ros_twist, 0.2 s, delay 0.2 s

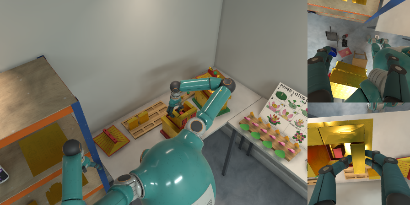R 322 -361 988, 0 2 -100, 12 99 2, 24, tips 0 -21 145, 12 20 146, -12 20 146. L 199 349 1200, 0 0 -100, 0 -100 0, 126, tips 0 75 145, 12 -74 147, -12 -74 147. Base. Camera -486 481 2268, 54 -45 -71, -68 -73 -5

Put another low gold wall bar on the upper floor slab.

right_twist: {linear: {x: 0.000, y: 0.001, z: 0.002}, angular: {x: 0.00, y: 0.00, z: 0.00}}
right_gripper: {position: 0.031}
right_thumb: {thumb_x: 0.000, thumb_y: -0.060, thumb_z: 0.013}
right_index: {index_x: 0.000, index_y: 0.051, index_z: 0.009}
right_middle: {middle_x: 0.000, middle_y: 0.046, middle_z: 0.010}
left_twist: {linear: {x: 0.000, y: 0.000, z: 0.000}, angular: {x: 0.00, y: 0.00, z: 0.00}}
left_gripper: {position: 0.126}
left_thumb: {thumb_x: 0.000, thumb_y: 0.000, thumb_z: 0.000}
left_index: {index_x: 0.000, index_y: 0.000, index_z: 0.000}
left_middle: {middle_x: 0.000, middle_y: 0.000, middle_z: 0.000}
cmd_vel: {linear: {x: 0.000, y: 0.000}, angular: {z: 0.00}}
